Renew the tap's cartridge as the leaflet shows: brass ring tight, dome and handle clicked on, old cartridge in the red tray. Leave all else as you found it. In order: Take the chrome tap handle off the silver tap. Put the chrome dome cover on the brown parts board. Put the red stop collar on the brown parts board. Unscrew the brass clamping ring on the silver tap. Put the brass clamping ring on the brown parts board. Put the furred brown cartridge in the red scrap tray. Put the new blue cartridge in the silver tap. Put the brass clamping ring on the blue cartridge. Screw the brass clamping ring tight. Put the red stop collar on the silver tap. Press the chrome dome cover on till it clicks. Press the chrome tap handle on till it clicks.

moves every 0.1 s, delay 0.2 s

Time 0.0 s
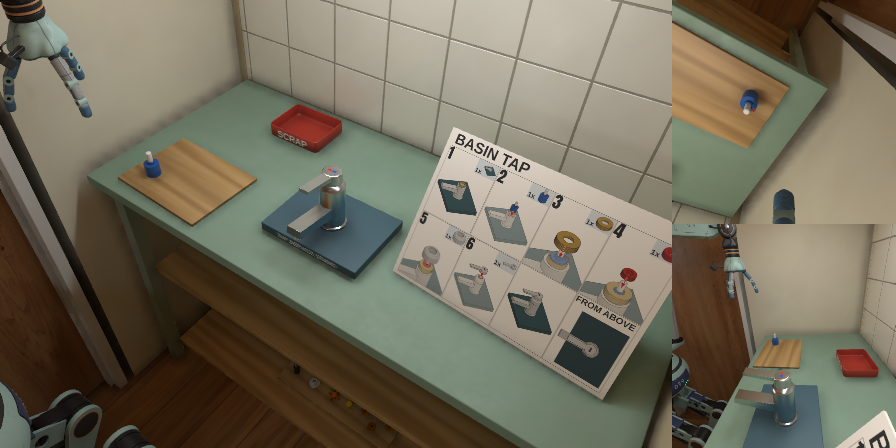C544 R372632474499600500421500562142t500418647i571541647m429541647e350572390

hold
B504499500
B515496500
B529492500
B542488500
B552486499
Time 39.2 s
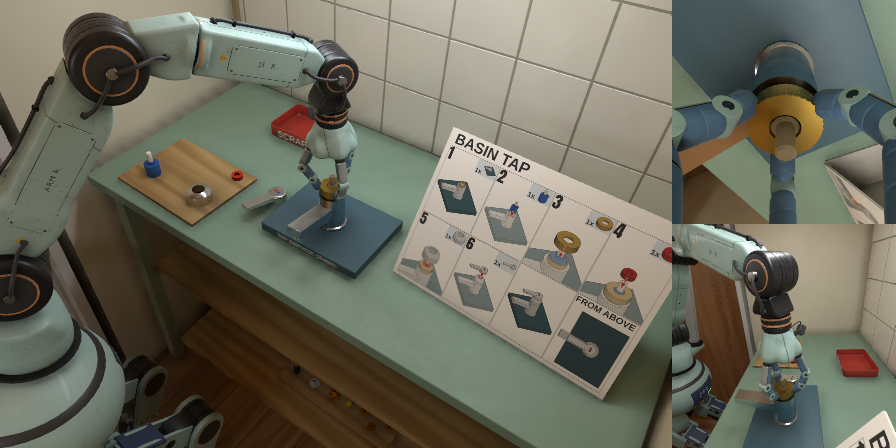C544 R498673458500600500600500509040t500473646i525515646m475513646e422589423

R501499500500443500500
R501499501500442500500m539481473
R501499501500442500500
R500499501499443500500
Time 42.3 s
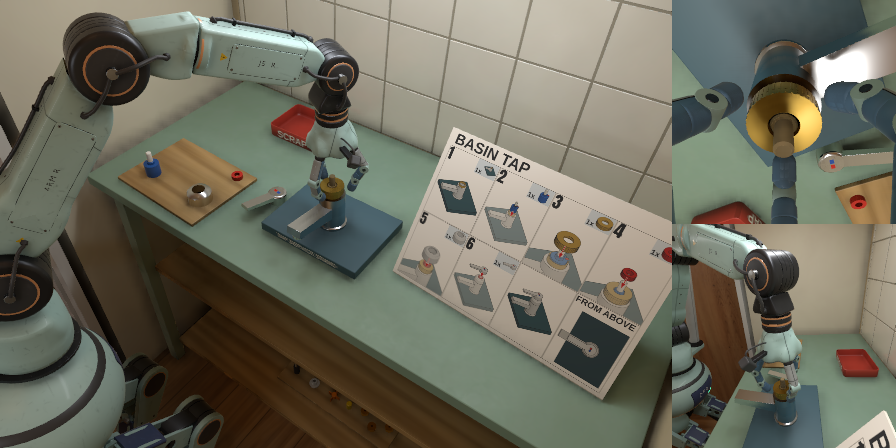C544 R499673458500600500404500529059t500463646i532519646m468519647e422589423

R500500500500557500500
R500500501500558500500
R500500500500557500500
R500500500501558500500
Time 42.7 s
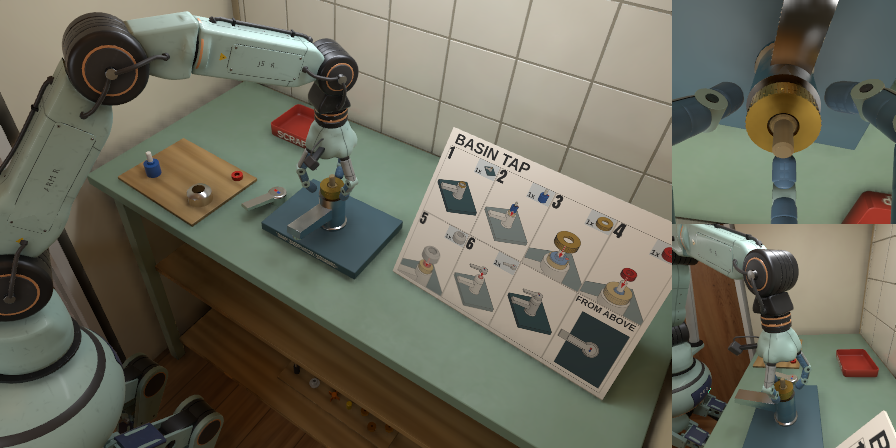C544 R499673458500600500459500591059t500463646i533519646m468519647e422589423

R500500500501558500500
R500500500500558500500
R500500500500557500500
R500500500501557500500
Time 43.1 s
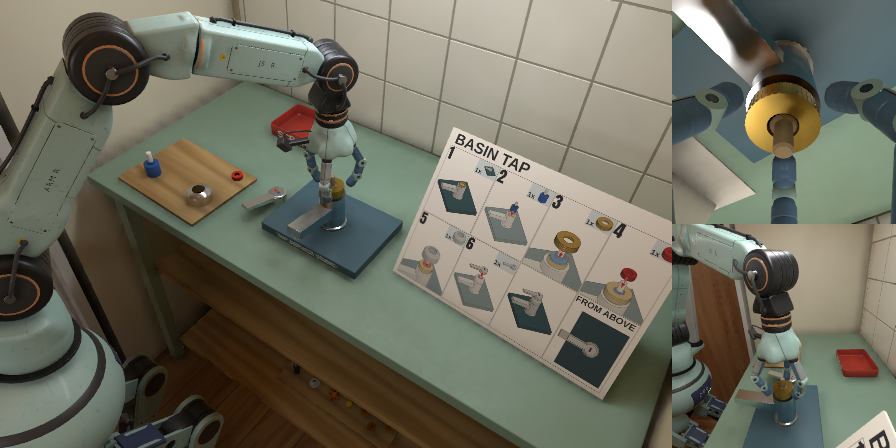C544 R498673458500600500543500590059t500463646i533519646m468519647e422589423

R500500500501557500500
R500500500500557500500
R500500500500557500500
R500500500500558500500
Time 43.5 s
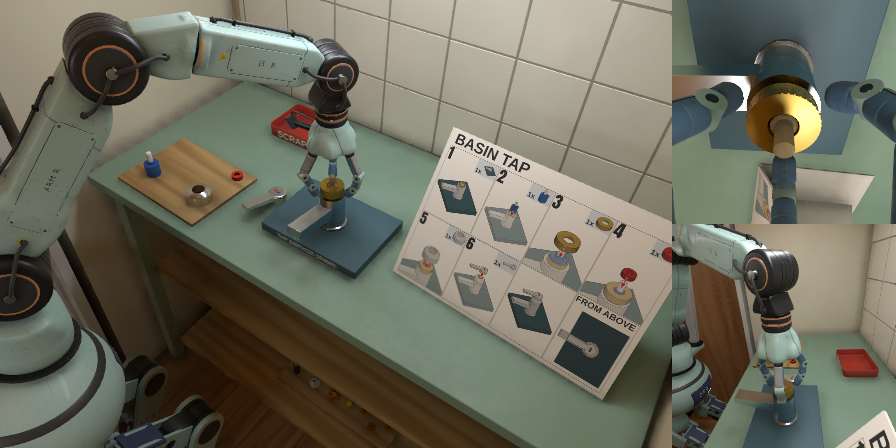C544 R499673458500600500597500526059t500463646i533519646m468519647e422589423

R500500500501557500500
R500501500501558499500
R500500500500557499500i499500500m501499500
R500500500500552500500t500505499i493496498m507496498
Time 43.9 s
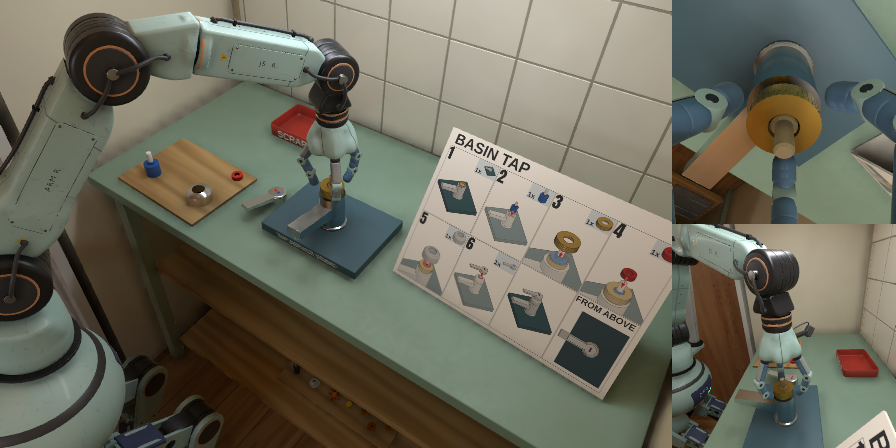C544 R499673458500600500582500443059t500463646i533519646m468519647e422589423

R500500500501543500500t500504500i496498500m504498500
R500500500500525500500t500504500i496498500m504498500
R500500500500509500500t500503501i498499501m503498501
R500500500t500504501i497498501
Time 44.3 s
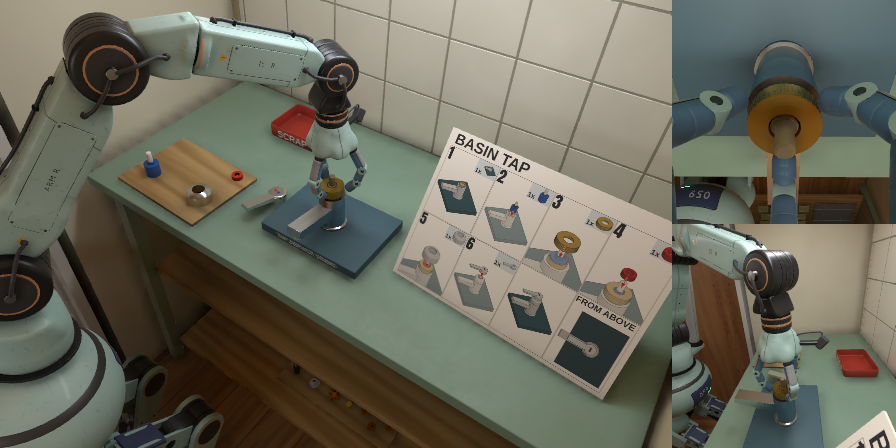C544 R499673458500600500534500406050t500467646i528516646m472516646e422589423

Rt500504500i497498500m504498500
Rt500505500i496497500m499500500
Rt500507498i492495497m508495497
Rt500519492i477487488m524486488
Rt500530485i464480477m537479477
Rt500532482i462478473m539477472
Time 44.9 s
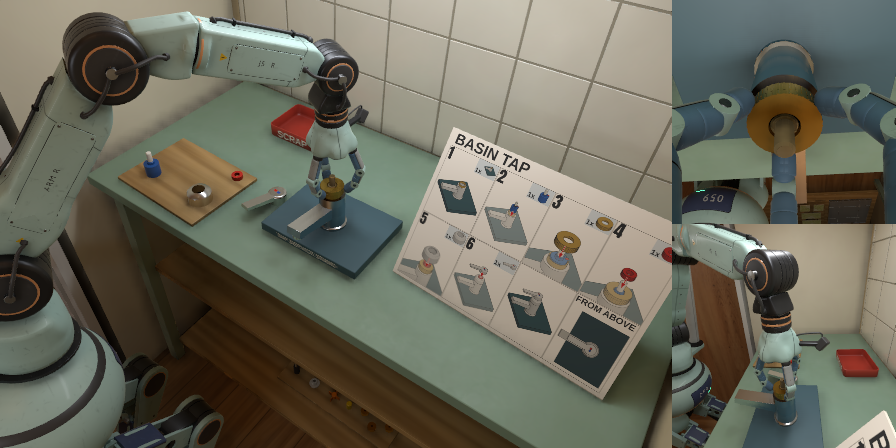C544 R499673458500600500533500405042t500472646i525514646m475515646e422589423

R500499500500497500500m538477473
R500499500500482500500t500531483i463479474
R500499500500465500500
R500499500500452500500
R500499500500446500500
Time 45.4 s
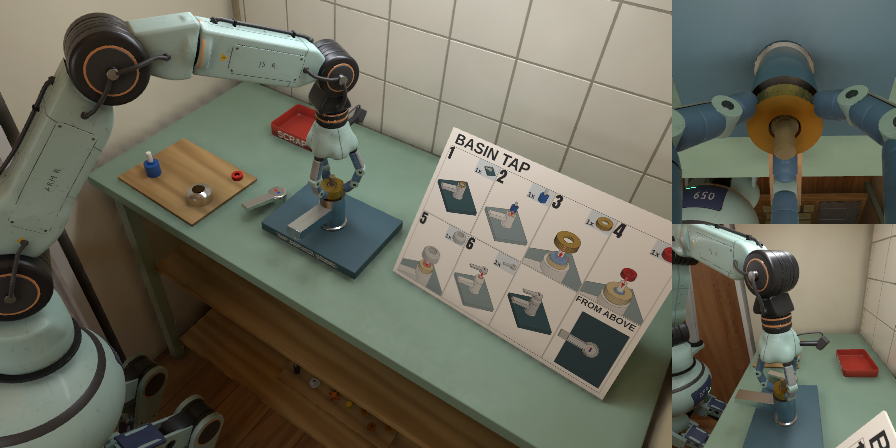C544 R499673458500600500550500413040t500473646i524515646m475515646e422589423

R500499500499444500500
R500499500499442500500
R500499500500442500500
R501499500500442500500
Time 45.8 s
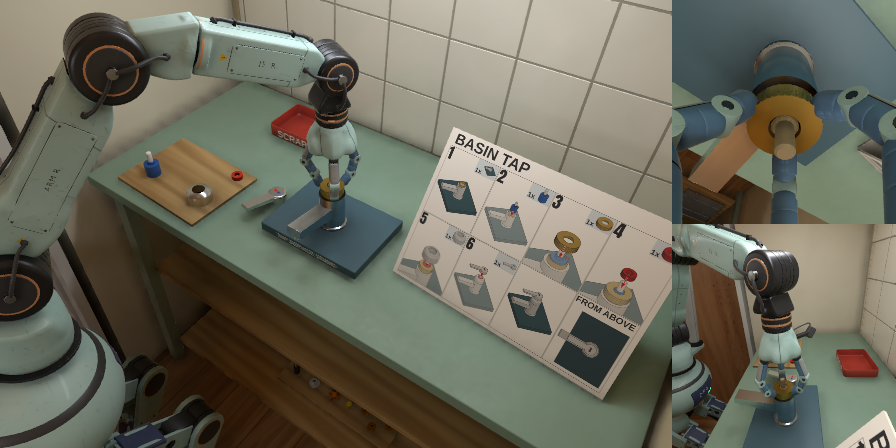C544 R498673458500600500597500476040t500473646i524515646m475515646e422589423

R501499500500443500500
R501499500500443500500
R501499500499443500500
R501499500499443500500
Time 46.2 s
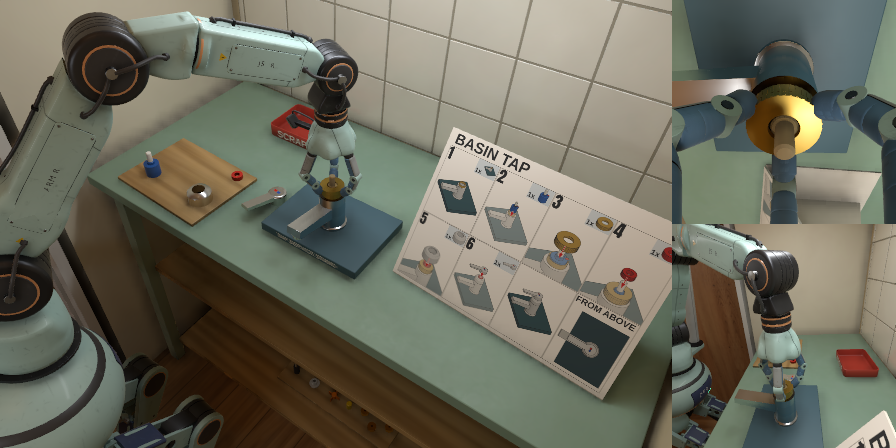C544 R498673458500600500580500560040t500472646i524515646m475515646e421588423

R501499501500442500500
R501499501500442500500
R500499501499442500500
R500499501499443500500
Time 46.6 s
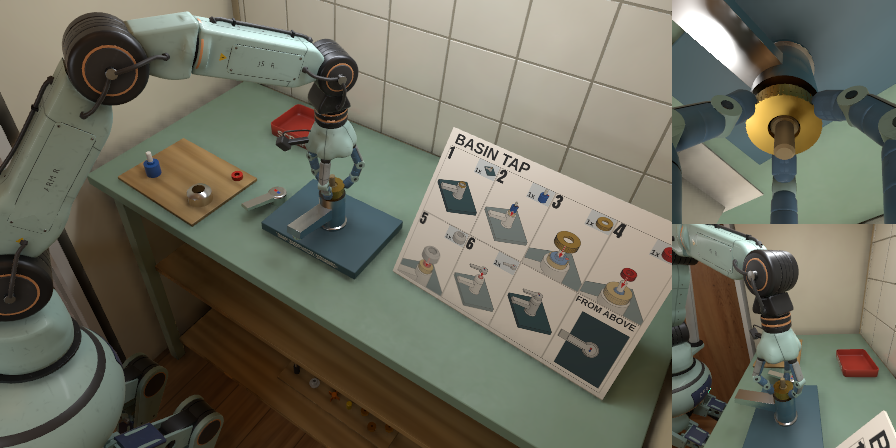C544 R498673458500600500507500600040t500472646i524514646m475515646e421588423

R500499501500443500500
R500499501500443500500
R500499501499443500500
R500499501499442500500
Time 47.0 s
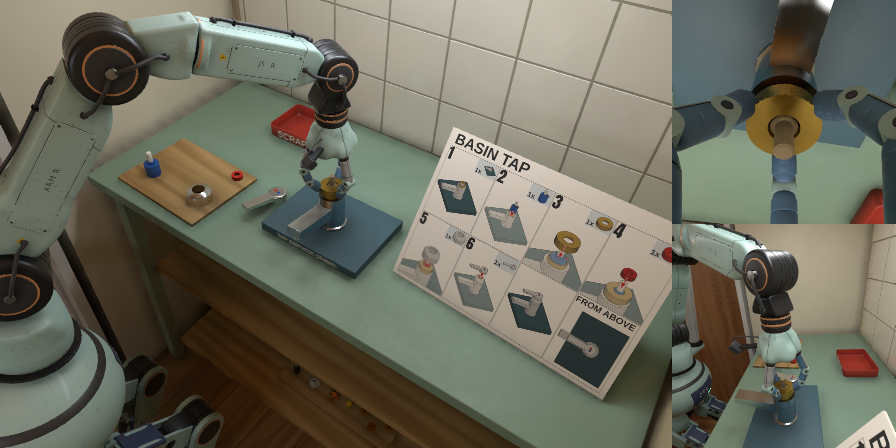C544 R499673458500600500429500570040t500472646i524514646m475515646e421588423

R500499501500447500500
R500499501500457500500
R499499501500475500500
hold
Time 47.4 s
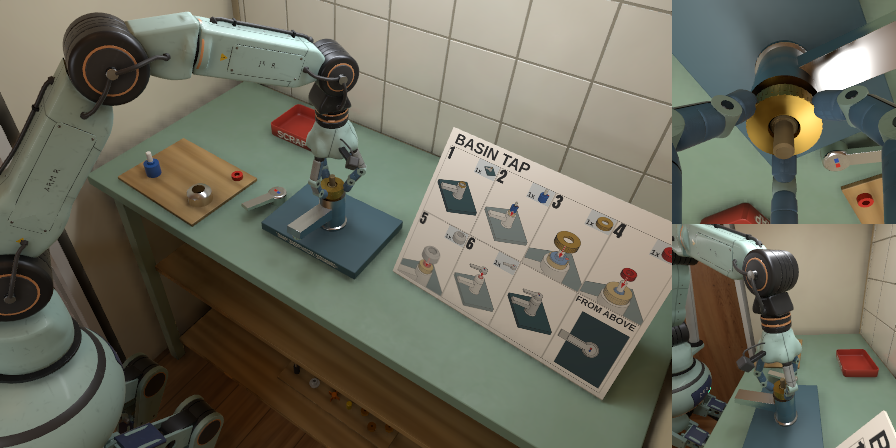C544 R499673458500600500400500497040t500472646i524515646m475515646e422589423

hold
hold
R499499501500500500500t500517493i480488490m522487489
Rt500501500i499500500m501500500
Rt500498500i502501500m498501500
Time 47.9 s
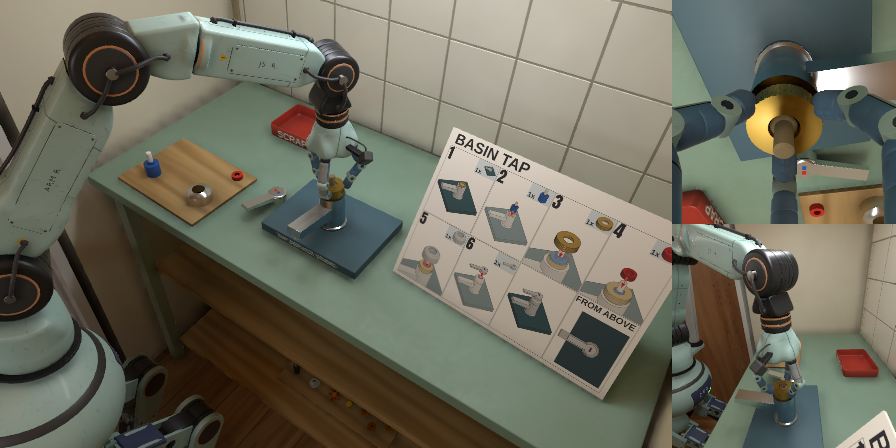C544 R499673458500600500402500482040t500472646i524514646m475515646e422589423

Rt500496500i503502500m496502500
Rt500495500i504502500m495503500
Rt500494500i504503500
Rt500496500
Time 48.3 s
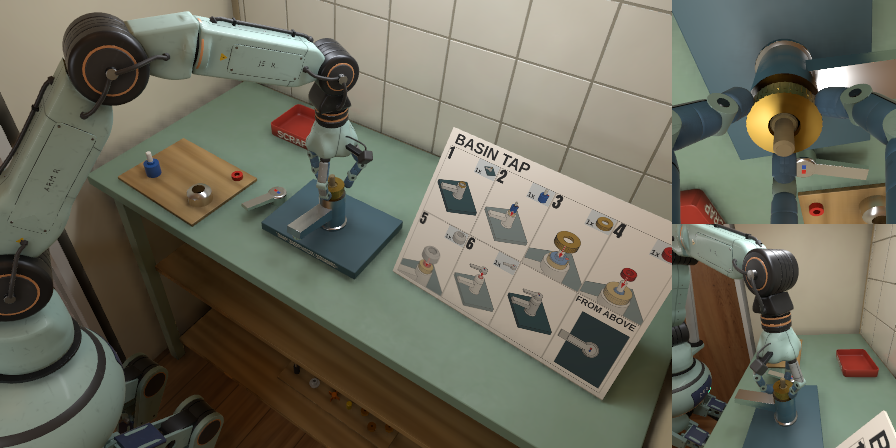C544 R499672458500600500402500482047t500468646i527516646m472516646e421588423

Ri502501500
R500500500500510500500t500498500i502501500m498501500
R500500500500527500500t500499500
R500500500500542500500
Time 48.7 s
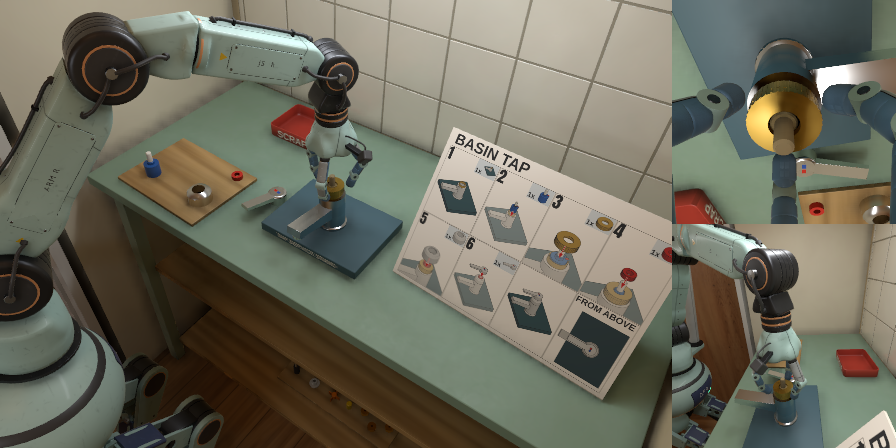C544 R498672458500600500401500484056t500464646i531518646m469518646e421588423

R500500500500552500500
R500500500500556500500
R500500500500558500500
R500500500500558500500
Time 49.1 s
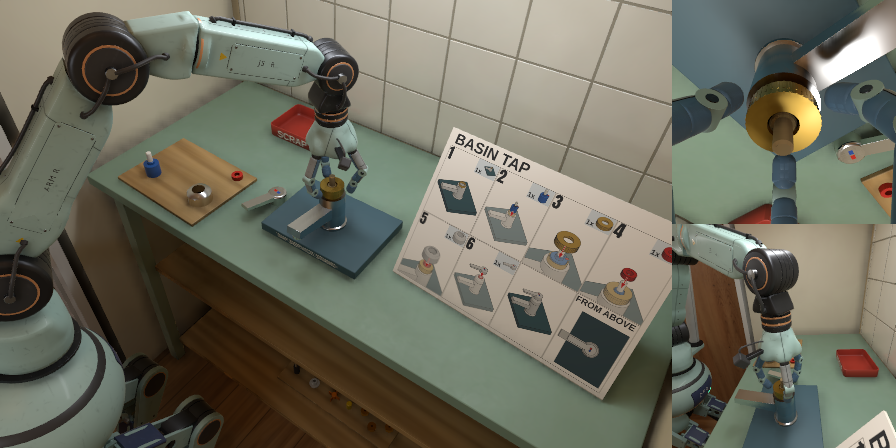C544 R498672458500600500412500547059t500463646i532519646m468519646e421588423

R500500500500558500500
R500500500501557500500
R500501500501557500500
R500500500500557500500
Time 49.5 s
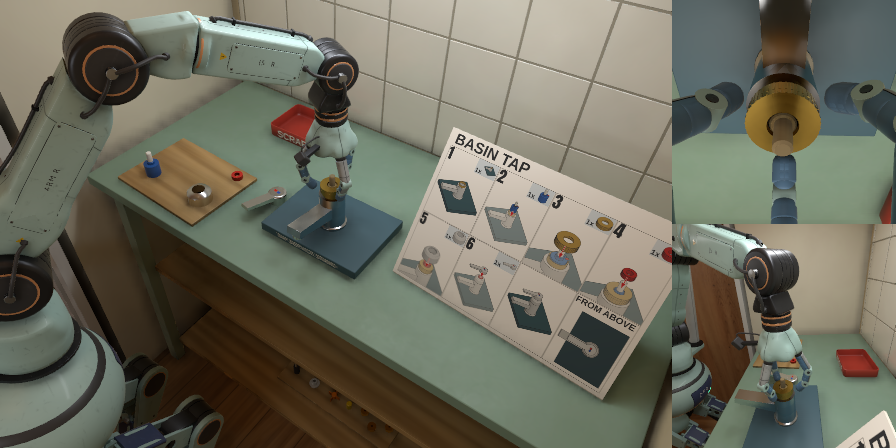C544 R498672458500600500480500598059t500463646i532519646m468519646e421588423

R501500500500557500500
R500500500500557500500
R500500500500558500500
R500500500501558499500
